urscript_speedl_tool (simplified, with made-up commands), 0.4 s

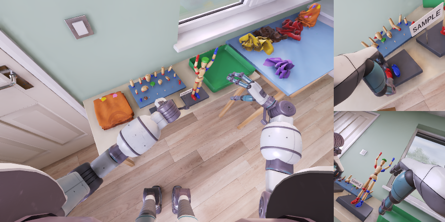R 357 604 467, -66 50 56, -38 -87 33, 119, tips 21 -14 152, 30 130 154, 6 130 154. L -25 765 398, -1 100 -2, 44 -2 -90, 22, tips 25 -29 133, 25 -87 135, 9 -55 81. Base. Camera 1505, 0 88 47, 100 0 0

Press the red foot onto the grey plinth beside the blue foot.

right: speedl(in_tool([0.000, 0.000, 0.000, 0.00, 0.00, 0.00]), a=5)
right: rq_move(0)
right: set_thumb([0.000, 0.000, 0.000])
right: set_index([0.000, 0.000, 0.000])
right: set_middle([0.000, 0.000, 0.000])
left: speedl(in_tool([0.000, 0.000, 0.000, 0.00, 0.00, 0.00]), a=5)
left: rq_move(203)
left: set_thumb([0.000, 0.010, 0.002])
left: set_index([0.000, -0.010, 0.000])
left: set_middle([0.000, 0.000, 0.000])
set_base([0.000, 0.000, 0.000])
